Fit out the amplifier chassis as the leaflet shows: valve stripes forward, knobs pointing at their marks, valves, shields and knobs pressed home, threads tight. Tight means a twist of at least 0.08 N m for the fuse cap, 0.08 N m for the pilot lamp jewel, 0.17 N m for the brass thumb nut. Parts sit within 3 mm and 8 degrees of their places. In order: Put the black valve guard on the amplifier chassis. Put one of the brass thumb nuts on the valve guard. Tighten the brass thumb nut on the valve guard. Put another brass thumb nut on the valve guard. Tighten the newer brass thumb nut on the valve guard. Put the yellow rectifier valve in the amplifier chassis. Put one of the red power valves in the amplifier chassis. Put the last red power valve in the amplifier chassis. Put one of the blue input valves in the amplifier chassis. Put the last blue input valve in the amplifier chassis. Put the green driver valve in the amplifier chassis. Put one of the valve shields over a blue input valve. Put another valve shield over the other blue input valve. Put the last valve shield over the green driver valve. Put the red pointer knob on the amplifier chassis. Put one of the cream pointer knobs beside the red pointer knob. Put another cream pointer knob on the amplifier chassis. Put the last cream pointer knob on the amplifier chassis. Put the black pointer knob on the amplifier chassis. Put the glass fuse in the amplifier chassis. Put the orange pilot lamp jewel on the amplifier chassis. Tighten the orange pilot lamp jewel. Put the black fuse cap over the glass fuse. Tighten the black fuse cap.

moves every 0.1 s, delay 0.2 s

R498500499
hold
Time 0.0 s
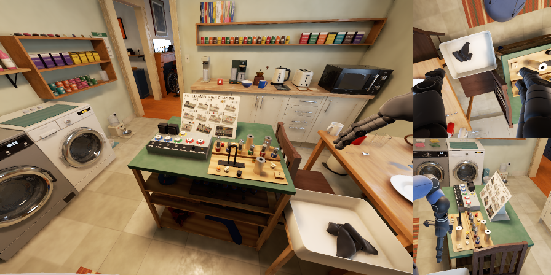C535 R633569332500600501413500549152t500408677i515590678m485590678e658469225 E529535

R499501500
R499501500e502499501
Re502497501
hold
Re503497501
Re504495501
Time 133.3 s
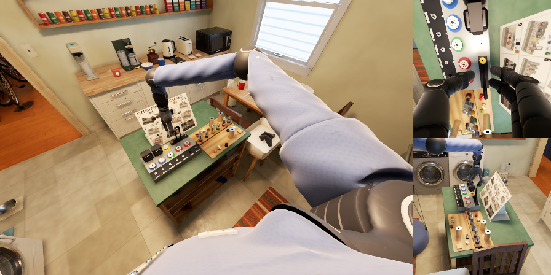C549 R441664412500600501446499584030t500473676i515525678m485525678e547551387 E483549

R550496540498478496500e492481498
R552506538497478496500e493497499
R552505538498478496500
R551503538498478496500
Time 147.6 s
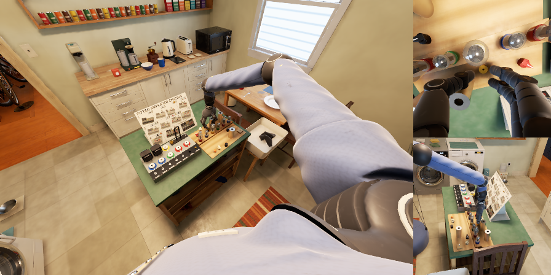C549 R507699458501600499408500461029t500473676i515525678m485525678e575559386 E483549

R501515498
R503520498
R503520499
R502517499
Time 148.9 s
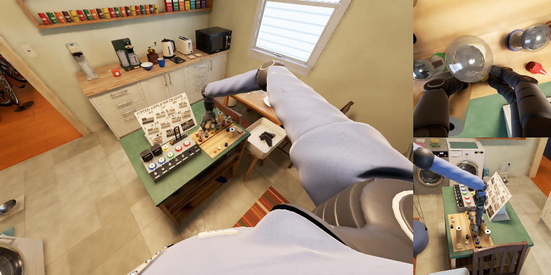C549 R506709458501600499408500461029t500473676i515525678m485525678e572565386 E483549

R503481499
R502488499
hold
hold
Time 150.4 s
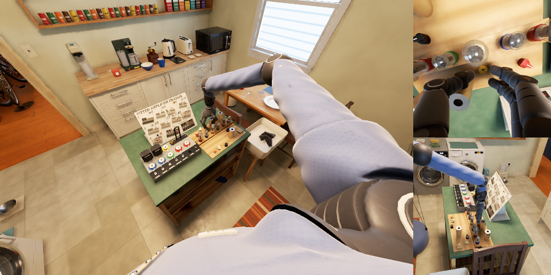C549 R507700458501600499408500461029t500473676i515525678m485525678e575559386 E483549

R502521498e471520501
R502516499
R502511499
R502507498
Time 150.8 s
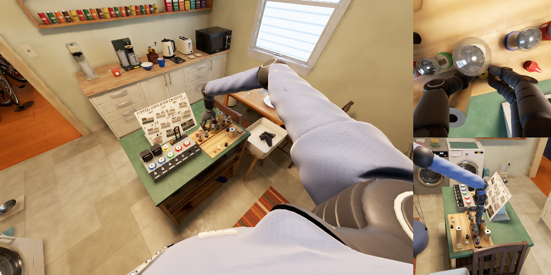C549 R507708458501600499408500461029t500473676i515525678m485525678e572564386 E483549

hold
hold
R502501499
hold
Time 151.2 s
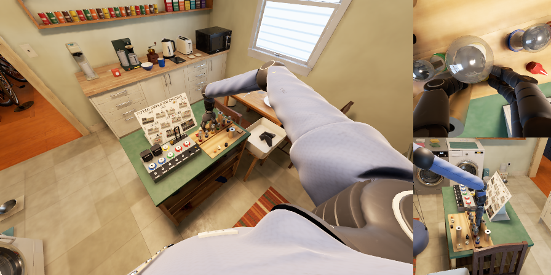C549 R507710458501600499408500461029t500473676i515525678m485525678e572566386 E483549

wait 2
Rt500504500i500494500m500495500
hold
Rt500504501i500494500m500495500
Rt500504501i500494500m500495500
Rt500505500i500494500m500495500
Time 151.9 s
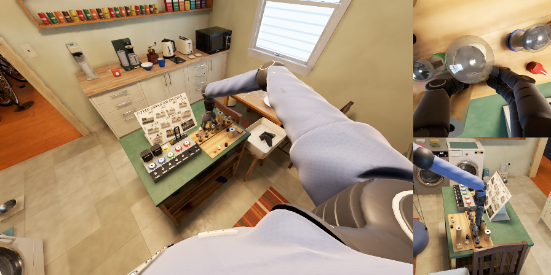C549 R507710458501600499408500461022t500476676i515520678m485521678e572566386 E483549

Rt500506500i500494500m500495500
Rt500501500i500499500m500494500
Rt500504498i500496498m500497498
Rt500510496i500492497m500494497
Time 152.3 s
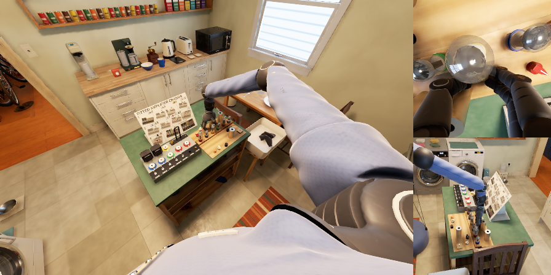C549 R507710458501600499408500461014t500480678i515516679m485517679e572566386 E483549

Rt500512495i500491496m500493496
R502497499
R502490499
R502478499
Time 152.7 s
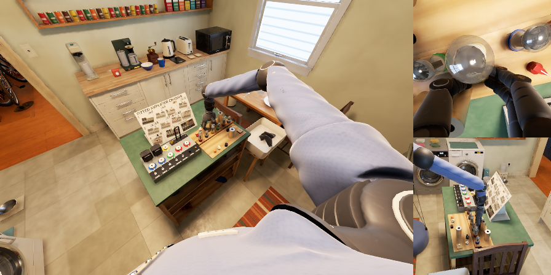C549 R507710458501600499408500461012t500481677i515515678m485516678e572566386 E483549

R502464498t500511496m500492498
R499451498500494500500i500491497
R493446494500485500500t500512495i500490496m500491497e484466503
R486453490499474500500t500514495i500489496m500490496
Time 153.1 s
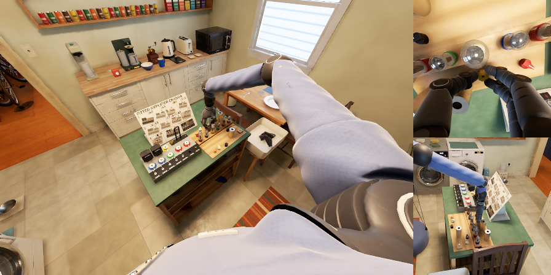C549 R507699457500600500408500461011t500481676i515515678m485516678e575560385 E483549

R482468487499465500500t500515494i500488495m500489495e472480503
R479484486499461500500e468496503
R478494485499459500500m500489496
R478498485500459500500
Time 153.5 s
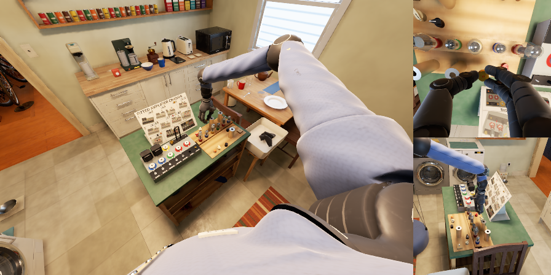C549 R500682454500600500431500427011t500482676i515515678m485515678e576545386 E483549

R479497486500459501500e469504503
R478500485499459501500e468508502
R479502484499459501500e469511502
R478501485500460501500e468510502
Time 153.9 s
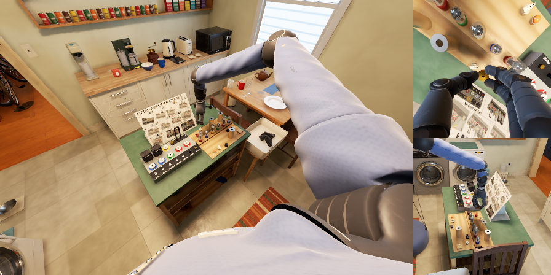C549 R490681448500600500484500401011t500482676i515515678m485515678e571542386 E483549

R478498486500460501500e466504502
R478500485500459500500e466508502
R479502484501459500500
R479501485501460501500
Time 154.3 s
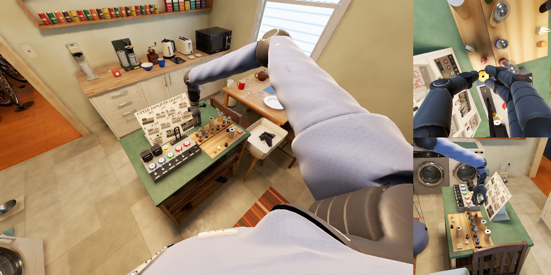C549 R480681442500600499543499409011t500482676i515515678m485515678e565541386 E483549

R478500486500459501500e465507500
R479501486500460500500e466510500
R479504485500460501500e464509499
R481506486500463501500e465511499
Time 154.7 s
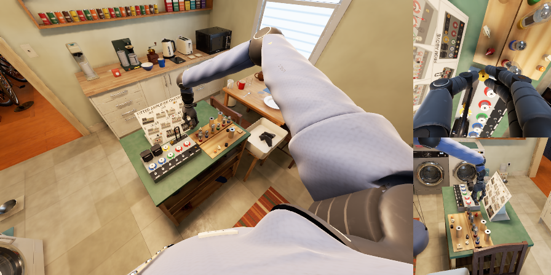C549 R470680436500600500586500449011t500482676i515515678m485515678e558539386 E483549

R483509487500467500500e466514499
R487511491500474500500
R492519493500482501500e471520499
R496519495500490501500e480527500
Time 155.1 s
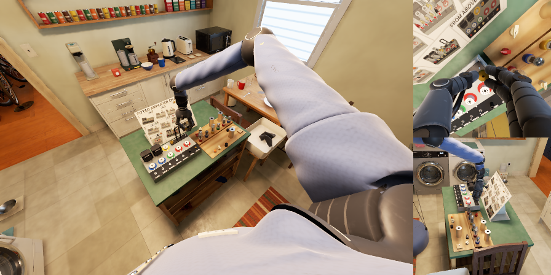C549 R462683431500600500600500498011t500482676i515515678m485515678e551540386 E483549

R500515498501496501500e484528500
R502509499e484522499
Re484515500
R502503498500500500500
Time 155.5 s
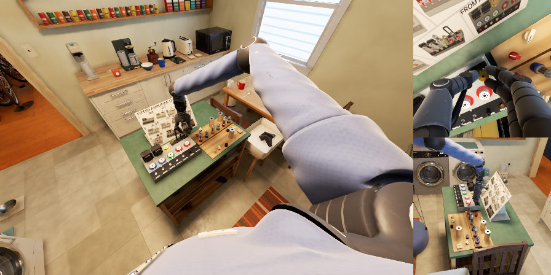C549 R460692430500600500599500512011t500482676i515515678m485515678e548548386 E483549

hold
hold
hold
hold
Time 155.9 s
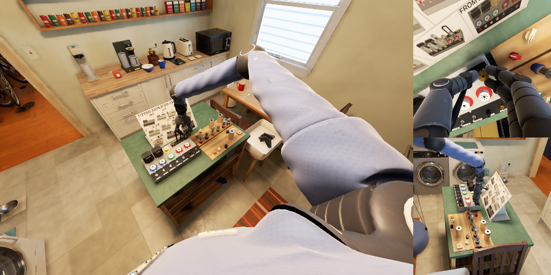C549 R460695429500600500599500512011t500482676i515515678m485515678e549552386 E483549

hold
R501502499
R501505499501500499500
R502507499
R502506500
R502504500
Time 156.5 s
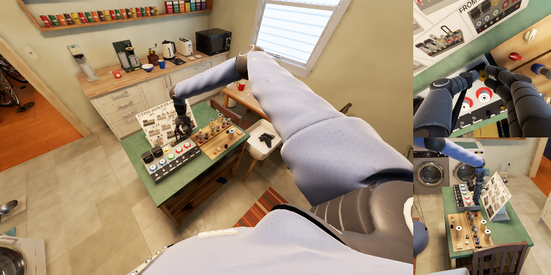C549 R460697430500600501599500512011t500482676i515515678m485515678e548553386 E483549

hold
hold
hold
hold
hold
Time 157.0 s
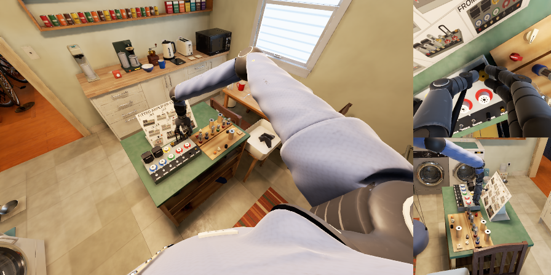C549 R460698430500600501599499512011t500482676i515515678m485515678e547554386 E483549

hold
R502501499500501500500
hold
R502502499
R502503500
R502505500
R502505499
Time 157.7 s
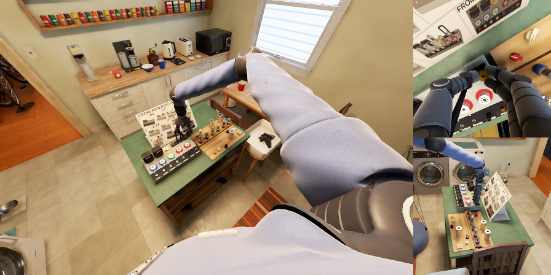C549 R460698430500600501599499511011t500482676i515515678m485515678e547554386 E483549

R501505499
R501505499
R502505499
hold
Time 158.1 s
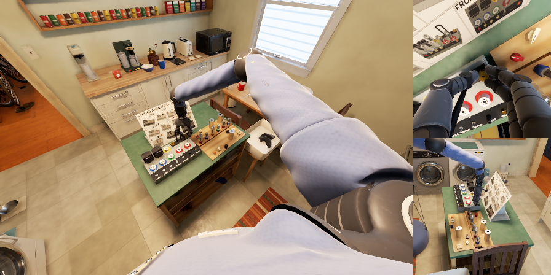C549 R460700430501600501599499511011t500482676i515515678m485515678e547555386 E483549

hold
R502501500500522500500
R501501500500545500500
R502501500500555501500
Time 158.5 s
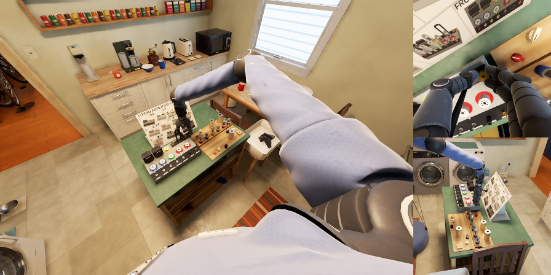C549 R460701430501600501599499511011t500482676i515514678m485515678e546556386 E483549

R502501500501556501500
R502501500501556500500
R502501500500555500500
R502501500500554500500e486525496
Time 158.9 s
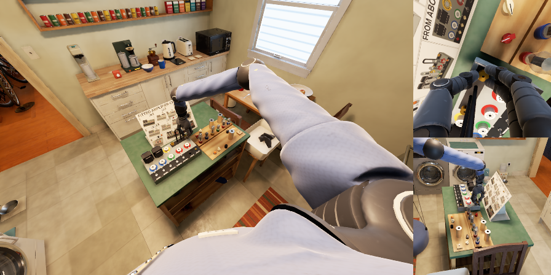C549 R460701430500600501588500452011t500482676i515514678m485516678e552565386 E483549

R502501500500553500500
R502501500501542500500
R502501500501521500500t500513495i500488496m500488495
R501501500
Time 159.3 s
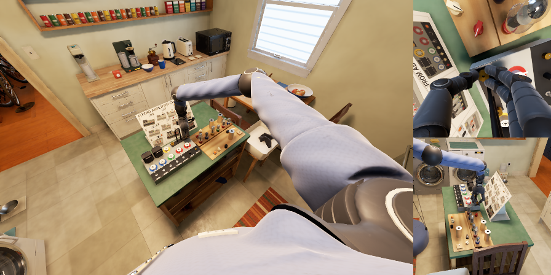C549 R460701431501600501519500402011t500482676i515515678m485516678e554574385 E483549

hold
hold
R501500499
hold
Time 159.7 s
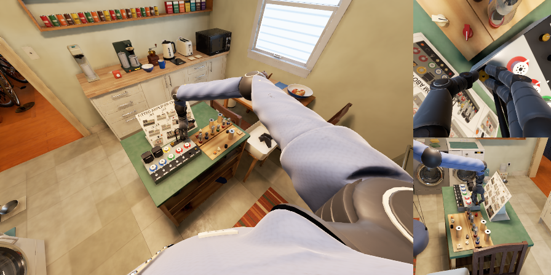C549 R461701431501600501501501400011t500482676i515515678m485516678e555576385 E483549

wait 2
Rt500508497i500493497m500493497
R501501500500499501500t500501500i500499500m500499500
Rt500499500i500501500m500501500
R501501500500495500500t500497500i500502500m500502500
R501499499500479500500t500496500i500503500m500503500
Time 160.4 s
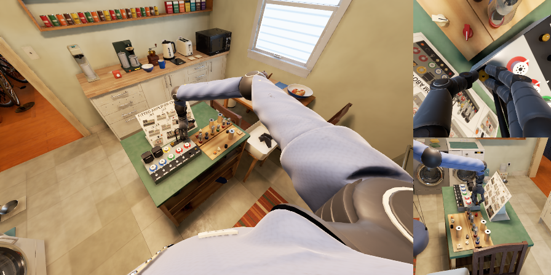C549 R461701430501600501501501400011t500482677i515515678m485516678e555576385 E483549

R500498499500461500500t500494500i500507500m500506500
R500498499500450500500i500507500m500507500
R501498499500447500500
R501499498500447500500i500502500m500502500
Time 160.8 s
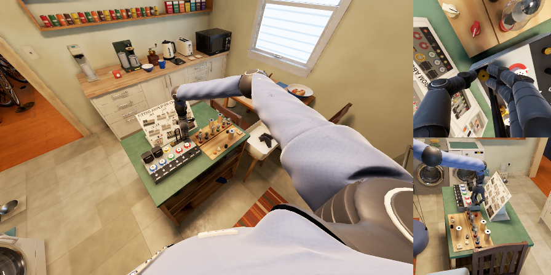C549 R460700430500600501530501404021t500477677i515520679m485520678e554573385 E483549

R501500498500446500500e471482499
R501501497500446500500
R502500498500449500500
R502501498500461500500
